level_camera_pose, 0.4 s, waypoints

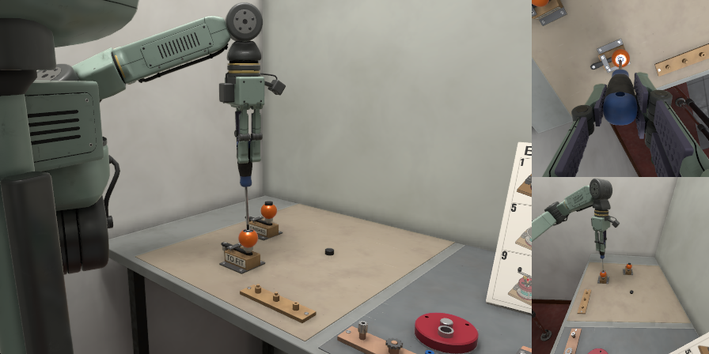R -42 160 921, 0 100 0, 41 0 -91, 29. Camera 409, 0 22 97, 100 0 0
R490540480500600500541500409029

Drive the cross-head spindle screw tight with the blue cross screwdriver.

R490541481500600500459500409020
